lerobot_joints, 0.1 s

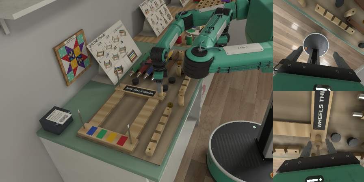R joints 81 5 -91 74 -98 86 -105, 620 72 904, 0 0 -100, -9 -100 0, 50. L joints 92 16 -81 132 97 -96 118, 316 3 1053, 0 0 -100, 1 -100 0, 110. Torso joints 647. Base. Camera 576 1081 1677, 14 -78 -61, -99 -9 -10
{"right_j1.pos": 81.0, "right_j2.pos": 5.2, "right_j3.pos": -90.8, "right_j4.pos": 74.0, "right_j5.pos": -98.3, "right_j6.pos": 85.8, "right_j7.pos": -105.4, "right_grip.pos": 45, "left_j1.pos": 91.9, "left_j2.pos": 15.6, "left_j3.pos": -81.0, "left_j4.pos": 132.3, "left_j5.pos": 97.4, "left_j6.pos": -96.1, "left_j7.pos": 117.8, "left_grip.pos": 100, "t1.pos": 646.6, "forward.pos": 0.0, "left.pos": 0.0, "turn_left.pos": 0.0}

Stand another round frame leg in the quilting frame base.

{"right_j1.pos": 81.4, "right_j2.pos": 5.3, "right_j3.pos": -90.6, "right_j4.pos": 74.3, "right_j5.pos": -98.1, "right_j6.pos": 86.1, "right_j7.pos": -105.2, "right_grip.pos": 45, "left_j1.pos": 91.9, "left_j2.pos": 15.6, "left_j3.pos": -81.0, "left_j4.pos": 132.3, "left_j5.pos": 97.4, "left_j6.pos": -96.1, "left_j7.pos": 117.8, "left_grip.pos": 100, "t1.pos": 646.7, "forward.pos": 0.0, "left.pos": 0.0, "turn_left.pos": 0.0}
